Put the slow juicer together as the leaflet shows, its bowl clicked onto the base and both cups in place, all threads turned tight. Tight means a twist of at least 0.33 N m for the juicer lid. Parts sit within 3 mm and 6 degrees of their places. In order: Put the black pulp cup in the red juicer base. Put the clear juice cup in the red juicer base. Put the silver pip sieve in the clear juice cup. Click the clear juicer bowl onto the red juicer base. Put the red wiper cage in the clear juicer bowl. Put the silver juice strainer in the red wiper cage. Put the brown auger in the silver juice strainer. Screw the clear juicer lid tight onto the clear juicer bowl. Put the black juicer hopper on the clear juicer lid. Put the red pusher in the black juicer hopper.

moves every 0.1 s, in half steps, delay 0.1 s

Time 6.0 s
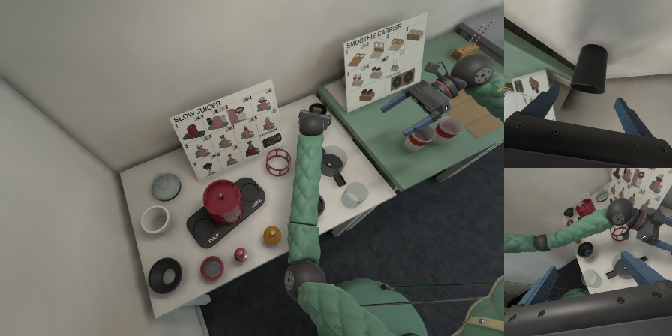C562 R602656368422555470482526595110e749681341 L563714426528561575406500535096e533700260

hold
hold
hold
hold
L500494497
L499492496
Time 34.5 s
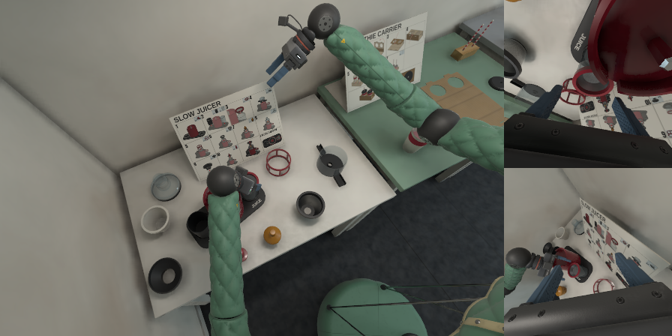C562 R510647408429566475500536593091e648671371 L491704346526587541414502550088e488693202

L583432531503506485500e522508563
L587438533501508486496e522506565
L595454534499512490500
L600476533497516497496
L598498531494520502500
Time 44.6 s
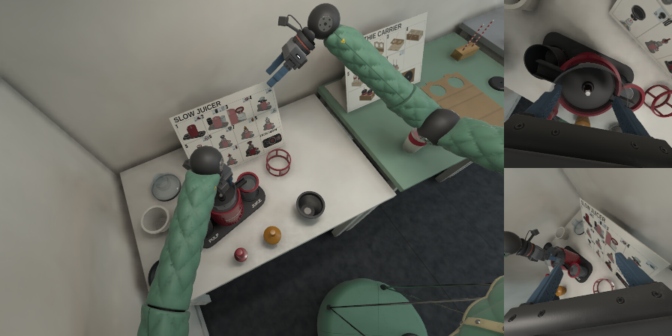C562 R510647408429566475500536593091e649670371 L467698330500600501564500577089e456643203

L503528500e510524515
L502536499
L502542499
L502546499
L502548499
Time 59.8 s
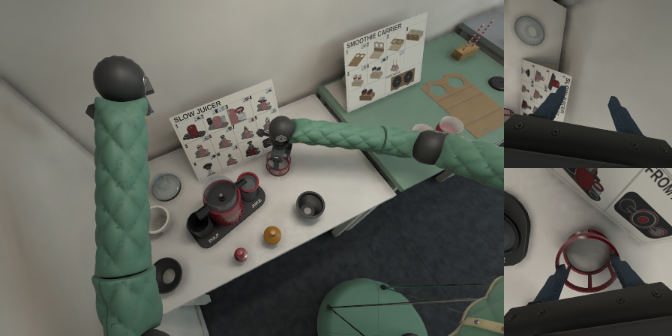C562 R521731380500600500529500596076e647684360 L423623369468577555466436569074e455627222

R502450499504486505500e491486508
R495420497507478508500e489476515
R489406494507474508500e487468522
R485392492508470509500e483460526
R484396490508470509500e481460524
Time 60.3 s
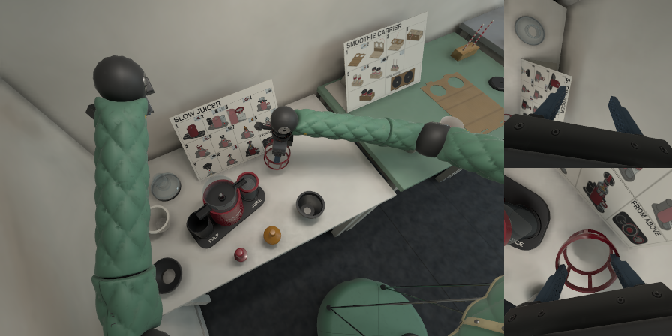C562 R519713379494600505511496599076e647679364 L423623369468577555466436569074e455627222

R481392490506470510500e478458524
R480394489506470510500e477458522
R479396481505468512500e474460519
R477398470503468513500e472464514
R475420453496470514500e471480504
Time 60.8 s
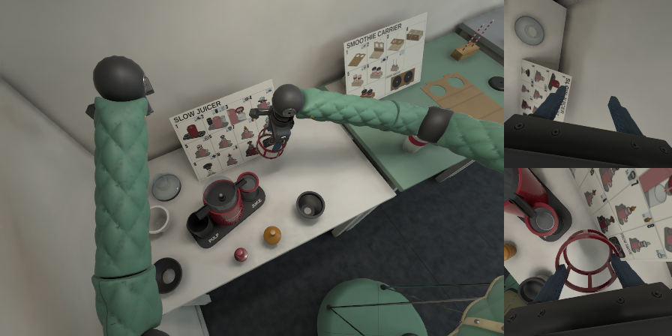C562 R513685375482598507482489598076e645668372 L423623369468577555466436569074e455627222

R471438435489470515500e467494492
R465462419485470510500e457506481
R458476415485472505500e444506475
R445484418490474498500
R432486424499474493500
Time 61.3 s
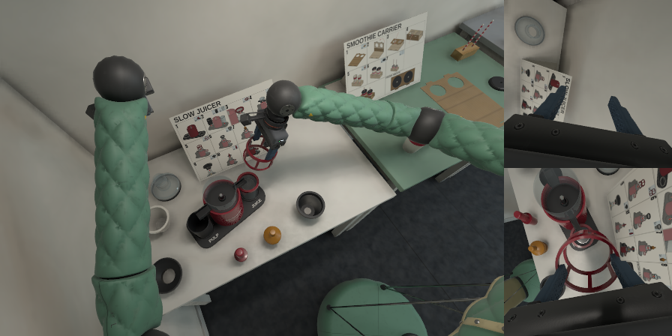C562 R502673355474596491456497590076e636666370 L423623369468577555466436569074e455627221

R424488434505474488500
R421488442510476484500e382448462
R420488445514476483500e383426466
R424490446514476483500e390410471
R431494454513478484500
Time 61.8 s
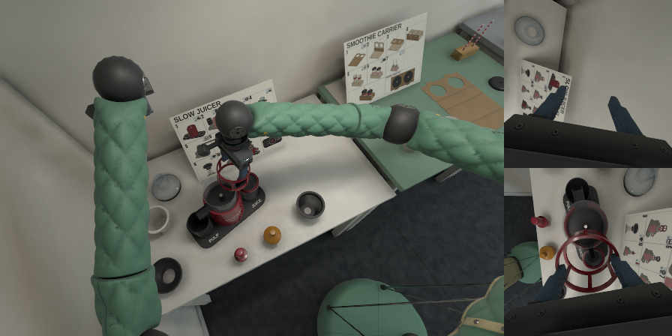C562 R479671338490599494435498576076e608653362 L422623369468577555466436569074e455627222

R442506460511482488500
R462522472506490492500
R484532487503496497500
R499520498
hold
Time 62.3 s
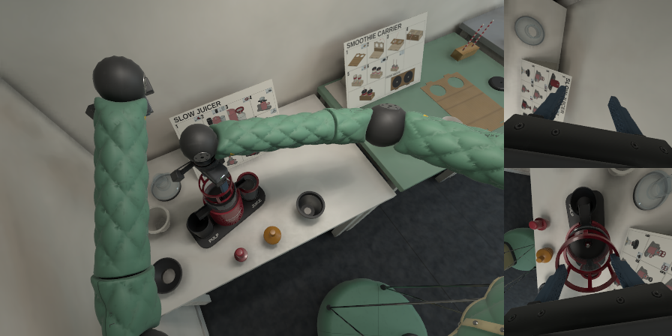C562 R467676331500600500427500568076e591642354 L423623369468577556466436569074e455627222

R504496499
hold
hold
hold
hold
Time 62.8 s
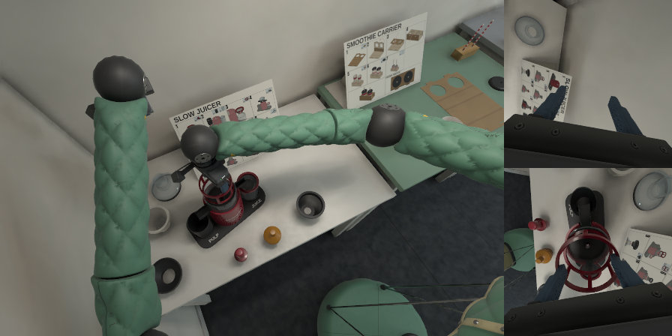C562 R467677330499600500427500568076e591643354 L423623369468577555466436569074e455627222

hold
R506508500500498500500
R506520500
R504528499
R502532499
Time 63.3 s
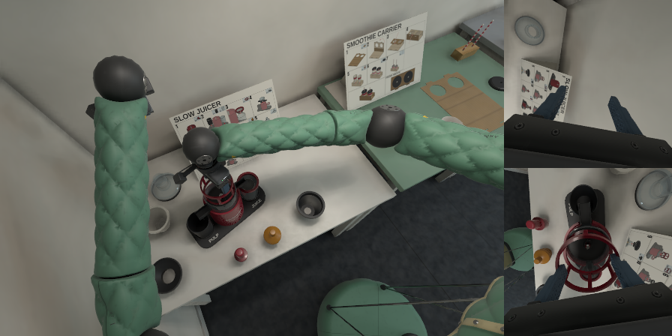C562 R468680331500600500426500568076e592644354 L423623369468577555466436569074e455627222

R502540499
R504546499e492526478
R504544499
R504538499
R503528500500500500500
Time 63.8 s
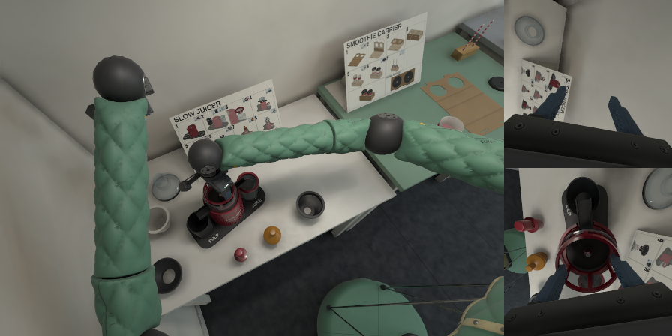C562 R468692331500600500426500567076e593649352 L423623369468577555466436569074e455627222

R503520500
R504510499
hold
hold
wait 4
R504500499500500500490
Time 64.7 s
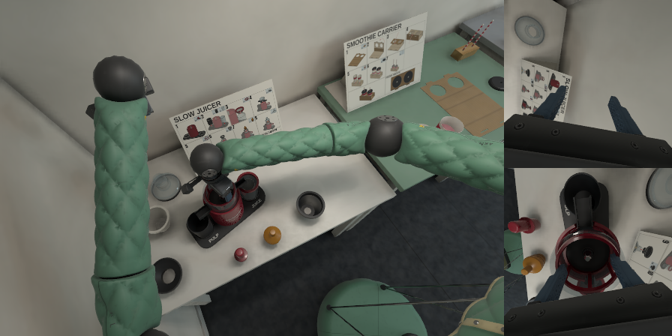C562 R468696331500600500426500568076e593651351 L423623369468577555466436569074e455627222

R504500499500500500490
R504500499500500500490
R503496497500500500493
hold
hold
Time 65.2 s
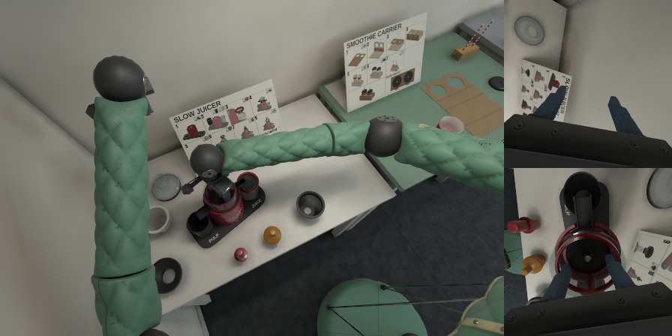C562 R468697331500600500426500568059e593651351 L423623369468577555466436569074e455627222

R503486500
R503464500
R513444500500502503540
R536430498497506508540
R561430497493512514540e547516533
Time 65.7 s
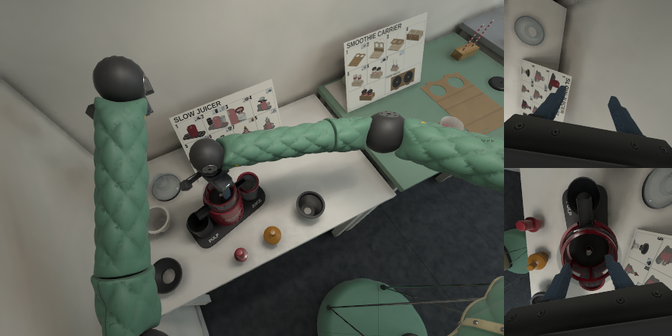C562 R469689330498600500427499568067e594649353 L423623369469577556466436569074e455627222

R582440497492518518532e572538538
R595454494491520521500
R604466495490522522500
R604476492490522522500
R607484492490522522500
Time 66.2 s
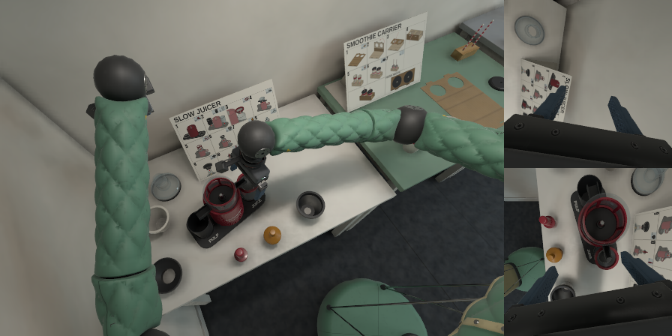C562 R493675329479598494441492580110e617658365 L423623369468577555466436569074e455627222

R605488493489520520500e612560514
R607494495489520520500e616560506
R610502495490522522500e625558501
R608510496490524522500e633558491
R602522496490522522500
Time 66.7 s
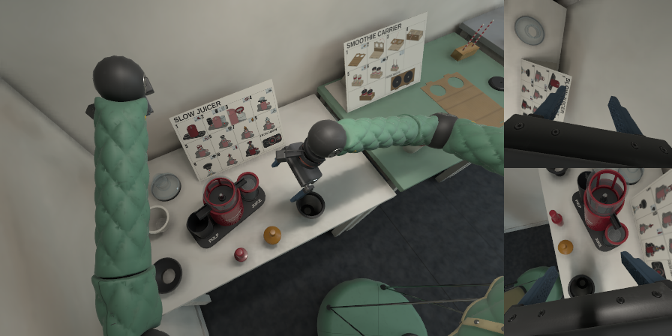C562 R522674328457590492461490591110e651674370 L423623369468577555466436569074e455627222

R597538496490522525500
R587554496490524525500
R580568497490524525500
R570576498490522522500
R561582500490520522500
